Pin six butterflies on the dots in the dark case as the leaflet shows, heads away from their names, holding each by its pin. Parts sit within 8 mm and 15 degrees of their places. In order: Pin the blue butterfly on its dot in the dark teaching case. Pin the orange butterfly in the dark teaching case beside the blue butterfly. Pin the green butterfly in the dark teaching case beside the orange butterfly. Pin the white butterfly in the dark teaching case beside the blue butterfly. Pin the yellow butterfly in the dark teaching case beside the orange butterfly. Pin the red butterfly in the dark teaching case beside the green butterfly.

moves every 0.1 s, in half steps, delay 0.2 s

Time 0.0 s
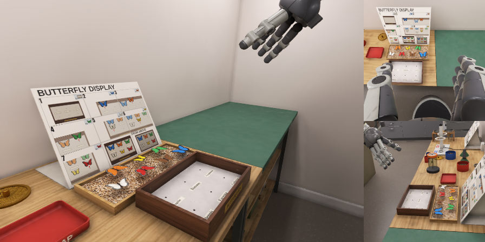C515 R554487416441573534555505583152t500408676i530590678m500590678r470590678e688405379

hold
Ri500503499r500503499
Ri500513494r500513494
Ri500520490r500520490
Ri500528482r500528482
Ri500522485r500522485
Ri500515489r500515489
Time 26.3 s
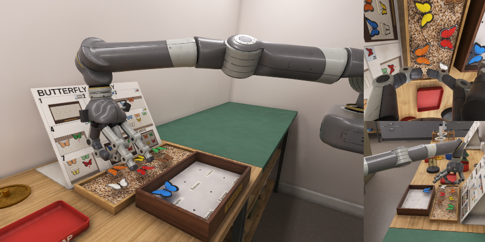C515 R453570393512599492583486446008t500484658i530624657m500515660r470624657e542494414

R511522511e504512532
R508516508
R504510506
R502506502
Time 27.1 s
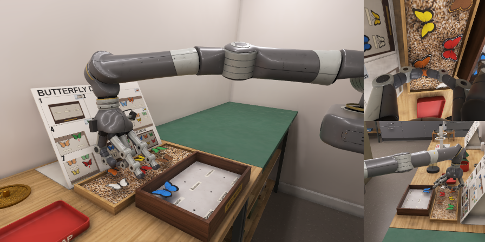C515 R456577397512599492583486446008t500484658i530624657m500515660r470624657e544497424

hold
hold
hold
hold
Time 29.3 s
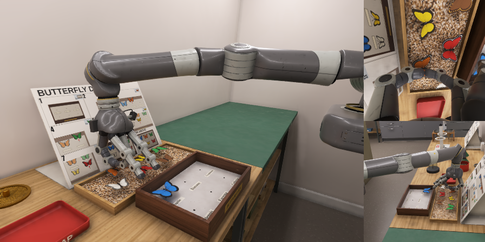C515 R457577397512599492583486446000t500488658i530624657m500510660r470624657e544498425

Ri500494505r500494505
Ri500492506m500497499r500492506
Rt500502499i500493505r500494505
Ri500494505r500494505
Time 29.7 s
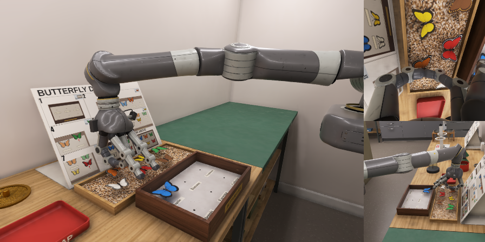C515 R457577397512599492583486446000t500489657i530621660m500507658r470621660e544498425

R500498500i500495504r500495504
Rr500496502
Rt500503499r500499501
Ri500497502m500497499r500498501
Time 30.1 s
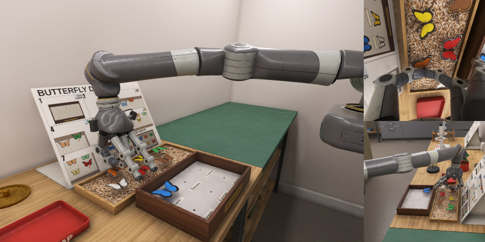C515 R457577397512599492583486446000t500489657i530614666m500507659r470614666e544498425

Rt500504498i500496502m500496498r500496503
R502498500i500496503m500495497r500497502
Rt500504498i500495503m500493497r500495503
Rt500503498i500492504m500496498r500494503
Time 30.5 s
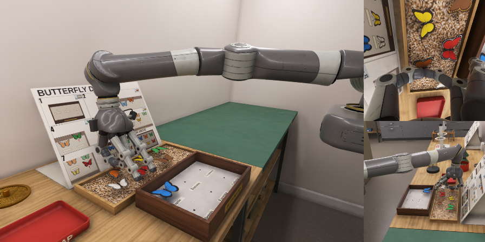C515 R457577397512599492583486446000t500490657i530610668m500507659r470610668e544498425

Rt500503499i500495503m500497499r500494503
Ri500494503r500494503
Ri500496502m500496498r500494503
Rt500503498
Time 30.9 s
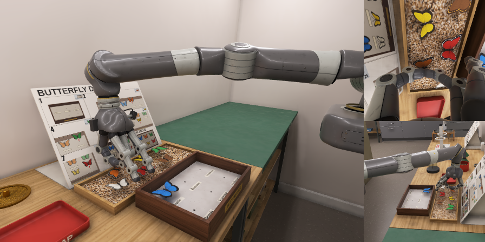C515 R457576397512599492583486446000t500490657i530602673m500507660r470604672e544497426

hold
R500498500
hold
hold
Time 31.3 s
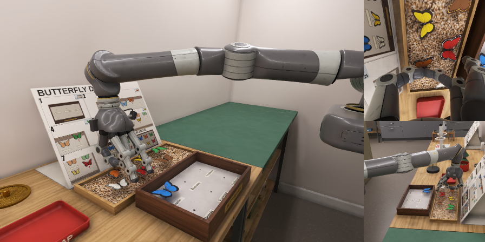C515 R457576397512599492583486446000t500490658i530599674m500507660r470599674e544497426

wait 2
R500498500
R500496500
R500494500
R500490500
R500482500
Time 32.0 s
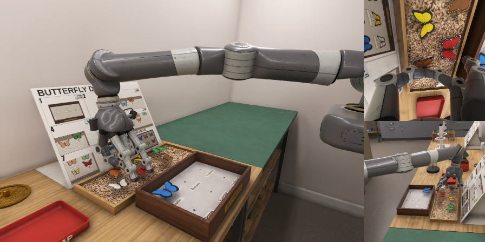C515 R457576397512599492583486446000t500490658i530599674m500507660r470598674e544497425

R500472500
R502464502
R506462502500502504500
R510462502501504510500
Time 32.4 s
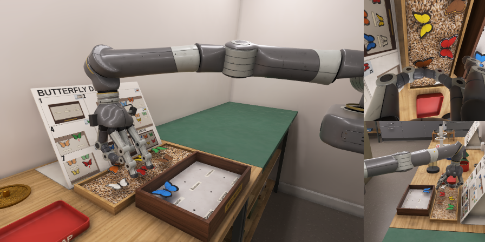C515 R457572397511599492583486446000t500490658i530599674m500507660r470598674e544495425

R518468505501506516500
R524476505501506522500t500504498i500499501r500499501
R526480507499508524500i500498501e546458586
R530482507499510526500t500504497m500494497r500498501e552460583
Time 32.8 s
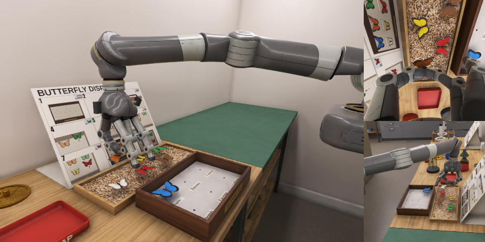C515 R458564397504600493583493444000t500490658i530599674m500507660r470598674e548486436

R536484510499512528500t500505497i500497501m500493497r500497501e558456579
R540484510498512530500m500494497e563452571
R544486510498514534500t500505496m500493496e569452568
R549490512498514538500t500505497r500499500e573450562
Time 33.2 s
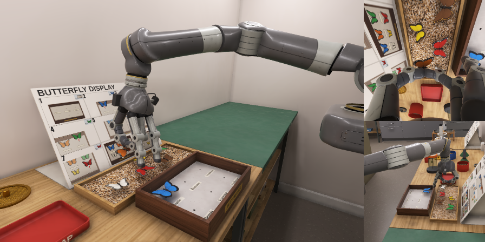C515 R464561399483598494578510438000t500490658i530596676m500507660r470596676e560476454

R556490511496514534500t500505496e570450550
R562490511495516522500t500506496m500491495e558456533
R561494513495518512500t500507495m500490494e549462522
R559498515496518506500e541468516
